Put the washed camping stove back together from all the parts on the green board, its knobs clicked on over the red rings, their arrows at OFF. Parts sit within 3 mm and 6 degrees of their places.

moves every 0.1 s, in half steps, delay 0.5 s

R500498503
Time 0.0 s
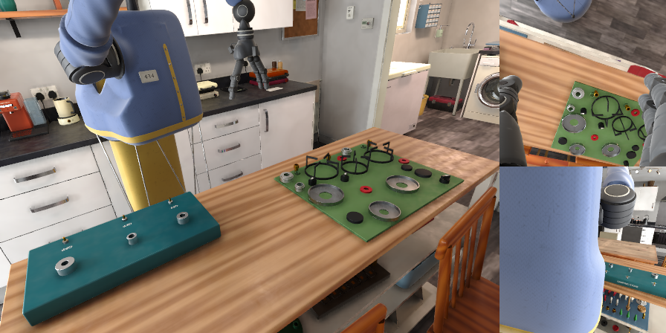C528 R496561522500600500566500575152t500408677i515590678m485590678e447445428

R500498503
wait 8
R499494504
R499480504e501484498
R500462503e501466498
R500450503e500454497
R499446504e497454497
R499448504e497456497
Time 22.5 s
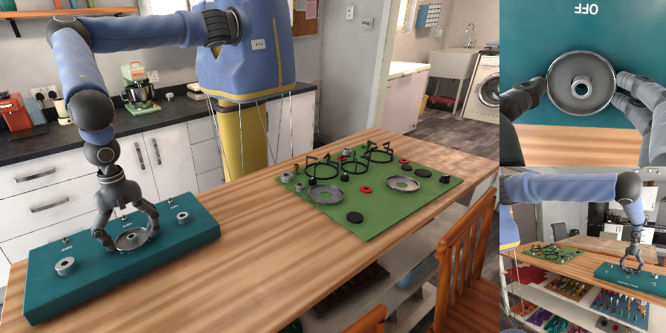C528 R412629397500600500584500554086t500442676i515552678m485550678e363504486

R544452518t500492500i500512500m500513500
R572456525
R591466531
R604476533
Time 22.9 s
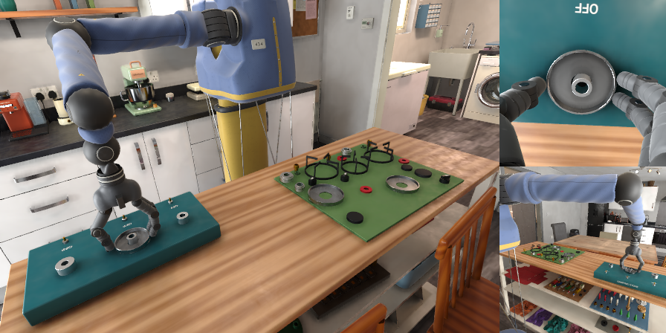C528 R412628396500600500584500554092t500440676i515554678m485553678e362505486

R607486536e541482464
R607490536
R607492536
R606496538
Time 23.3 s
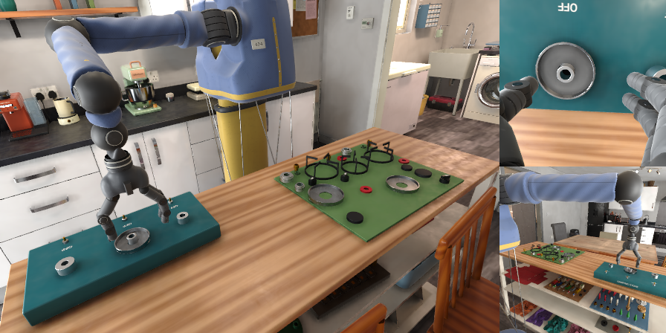C528 R422619400500600499584500554116t500430677i515568678m485568678e363503485

R606496538e552490460
R605496536e553486461
R607496536e564480457
R606496538e566478458
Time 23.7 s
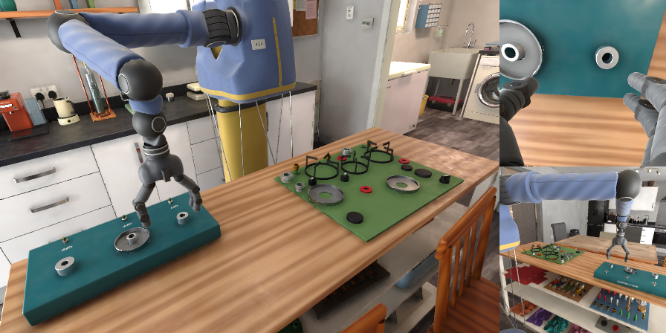C528 R442616406499600500584501554116t500430677i515568678m485568678e369500480

R607496536e570484458
R605498536e571490460
R605496536e578494461
R607496536e577496463
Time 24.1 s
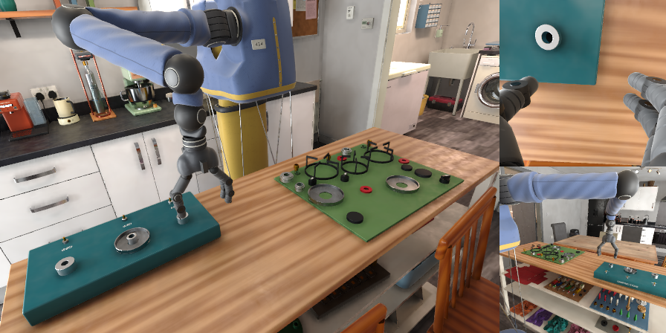C528 R465616414499600500584501554116t500430677i515568678m485568678e380497472

R606496538e580496465
R607496536e584496466
R607498536e585498469
R607498536e586500472
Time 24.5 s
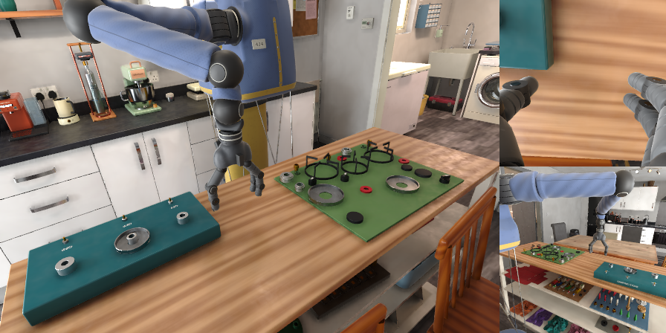C528 R488616421499600500584501554116t500430677i515568678m485568678e395493463

R605496536e589500475
R605496536
R606496538
R606496538
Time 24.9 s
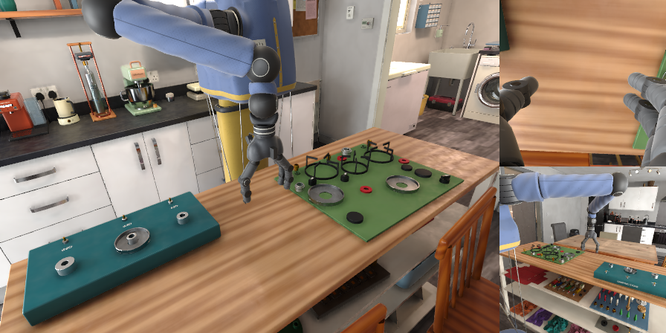C528 R510616429499600500584500554116t500430677i515568678m485568678e413491455

R605496536498500499500e598500488
R607498536e601500492
R607496536e599504495
R607498536e598508499
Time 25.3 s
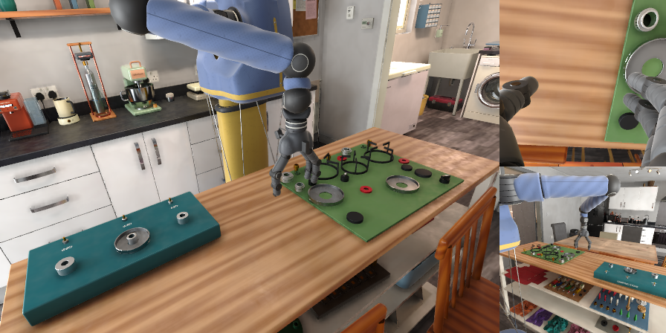C528 R533616436500600500584500554116t500430677i515568678m485568678e434490449

R605496536
R607496536
R607496536
R604498537e599510515
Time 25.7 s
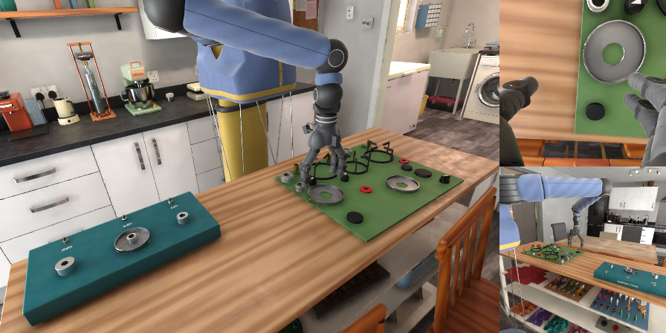C528 R559616444499600500584500554116t500430677i515568678m485568678e461491446

R604498537e599504520
R607498536
R607502536
R604510537
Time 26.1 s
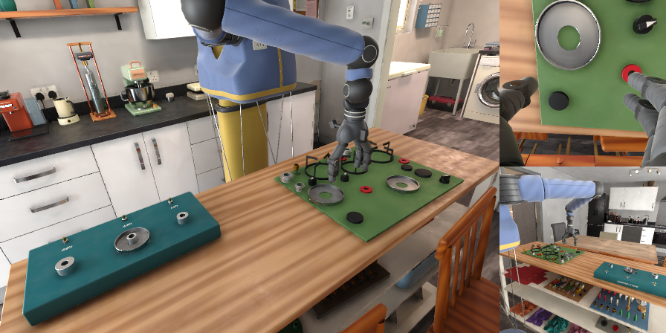C528 R578616451500600500584500554116t500430677i515568678m485568678e478492447

R602518537e600524536
R599528535e599528539
R593542532e592538540
R573556527
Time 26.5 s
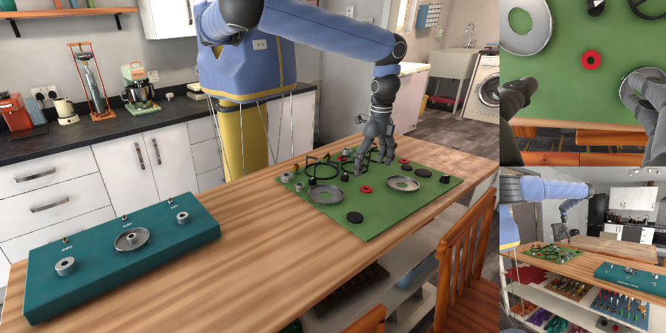C528 R601617458499600500584500554116t500430677i515568678m485568678e500493451

R545560517
R521552507
R505538503
R498520504
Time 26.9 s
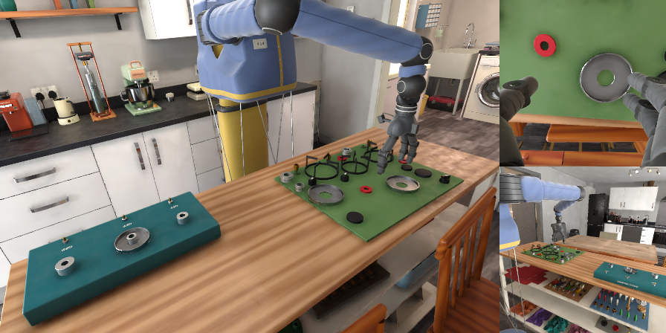C528 R623621465499600501584500554116t500430677i515568678m485568678e522497459

R498506504
hold
hold
R499498502
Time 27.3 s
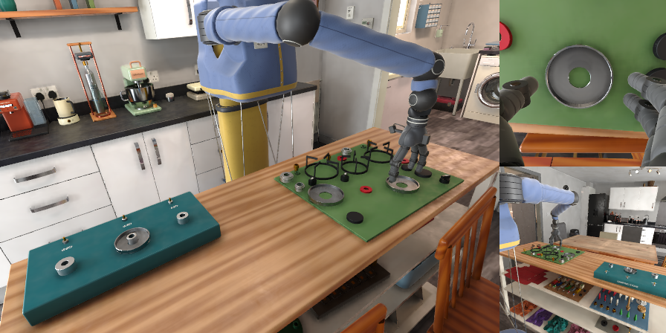C528 R634633469499600501584500554116t500430677i515568678m485568678e534506465

R498502499
R497506496
R497508496
R498508499
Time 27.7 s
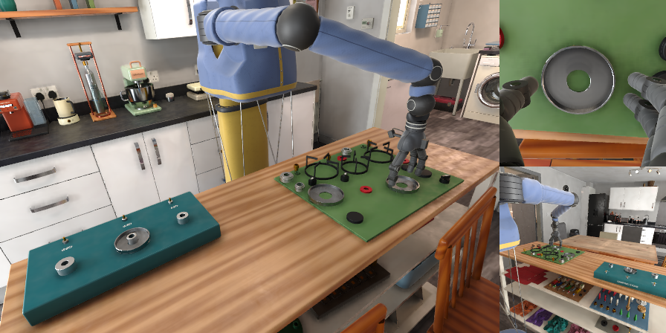C528 R634636469500600500584500554116t500430677i515568678m485568678e534509465

R499508502
R499510502
R501510503
R501510503
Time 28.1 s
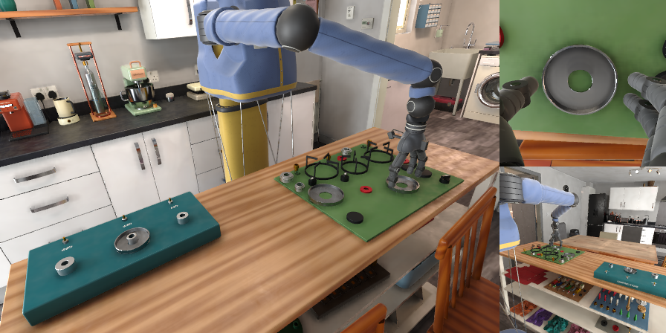C528 R634637468500600500584500554116t500430677i515568678m485568678e533509465

R499508502
R498508504
R501496503
R501496503
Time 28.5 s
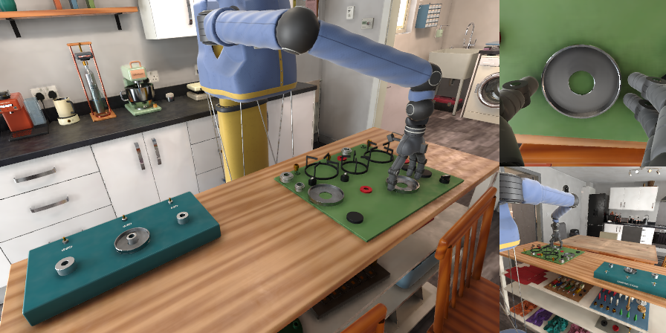C528 R634640468500600500584500554116t500430677i515568678m485568678e533511465

R501496503
hold
hold
hold
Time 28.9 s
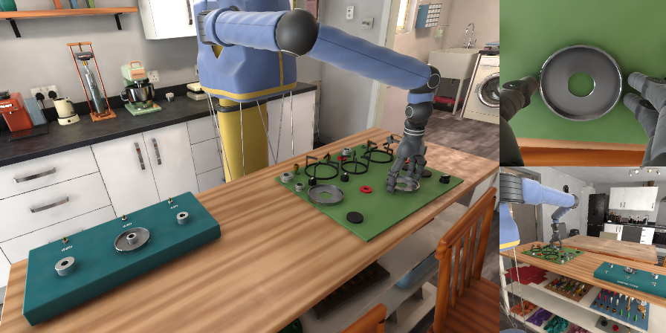C528 R634641468501600501584499554116t500430677i515568678m485569678e533512465

Rt500507500i500495500m500495500
R501494503
Rt500505500i500495500m500495500
Rt500497500i500495500m500495500
Ri500495500m500495500
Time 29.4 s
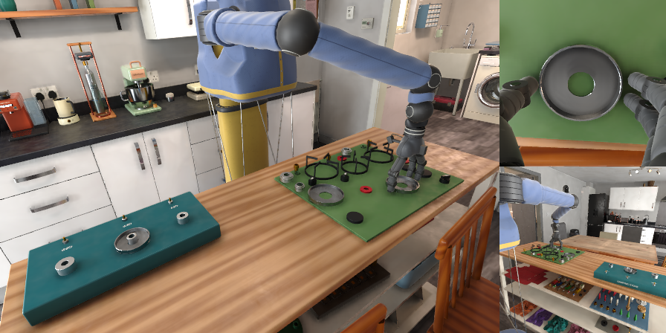C528 R634641468500600500584500554116t500430677i515568678m485569678e533512465

Ri500495500m500495500
R499498502i500494500m500495500
Ri500495500m500495500
Ri500499500m500495500
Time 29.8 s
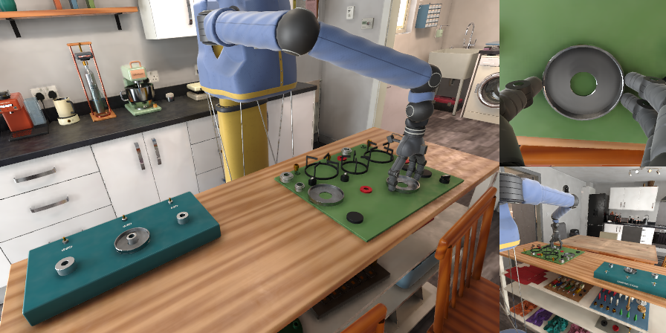C528 R634640468500600500584500554106t500435676i515564678m485564678e534512465

Rt500507500i500498500m500499500
Rt500512500i500495500m500496500
Rt500516501i500491500m500492500
R500488504t500515501i500489500m500490500
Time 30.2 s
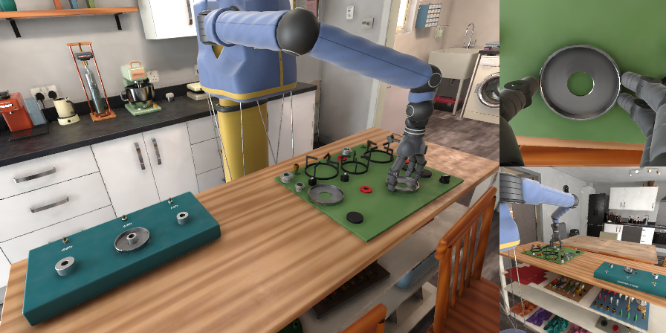C528 R634640468500600500584500554105t500431676i515558678m485559678e534512465

R500472504t500516501i500487500m500488500
R493450501
R479428497
R458422491t500516500
R434426485e434452467
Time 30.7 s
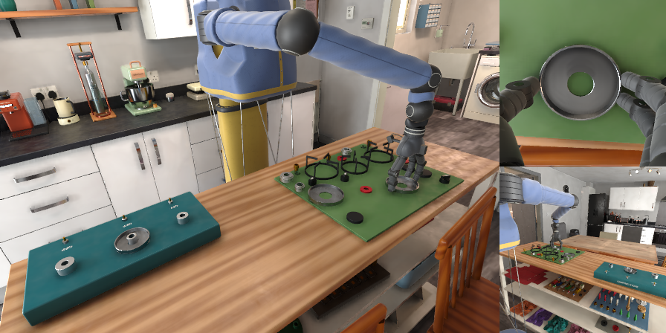C528 R634640468500600500584500554102t500434676i515558678m485558678e533511465

R413442479e421450466
R401458476e421440470
R396474476e416452472
R396480476e407466472
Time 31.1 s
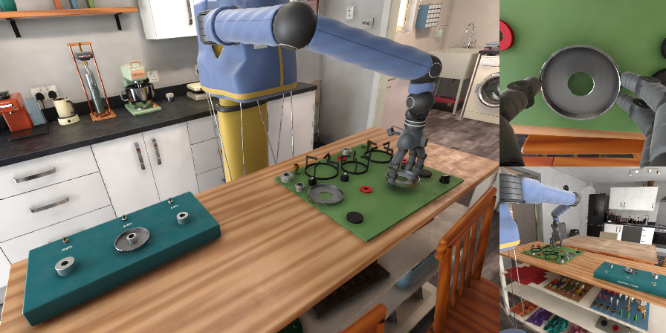C528 R632631467500600500584500554101t500434677i515557678m485558678e530506463

R394492477
R395492475
R392496476
R393496474e402494483
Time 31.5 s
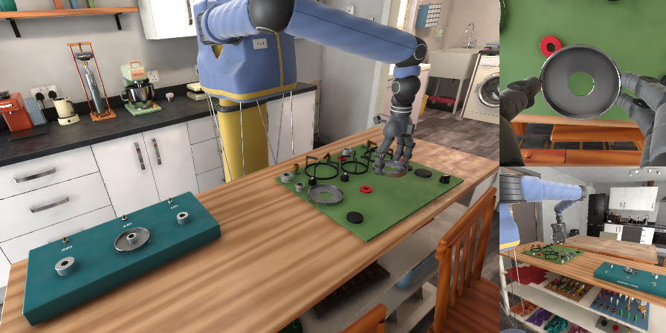C528 R614619463501600500584500554101t500434676i515557678m485558678e513494455

R393496474e402492488
R394496477e400498491
R394498477e401498496
R395498475
